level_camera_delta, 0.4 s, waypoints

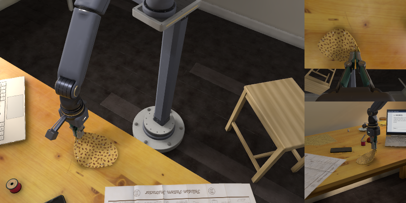R -199 752 469, -4 100 2, -89 -5 45, 2. Camera 827, 4 77 63, 100 -6 0

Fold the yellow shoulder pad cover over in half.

R550470480505494511498
